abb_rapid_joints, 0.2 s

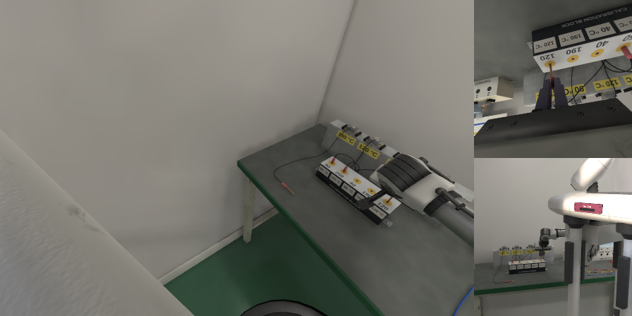R joints 73 98 -89 124 56 -76 80, 768 -133 124, 61 -26 -75, 39 92 0, 7. Torso joints 581. Base. Camera 238 46 577, 60 41 -69, 56 -83 0
MoveAbsJ [73.3,98.1,-89.4,124.2,55.9,-76.1,80.4], vmax, fine, tool0;
g_MoveTo 7.4;
Set_torso [580.6];
Set_base [0.0,0.0,0.0];

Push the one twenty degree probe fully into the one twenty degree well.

MoveAbsJ [73.3,97.8,-89.7,124.3,55.6,-76.0,80.5], vmax, fine, tool0;
g_MoveTo 0.0;
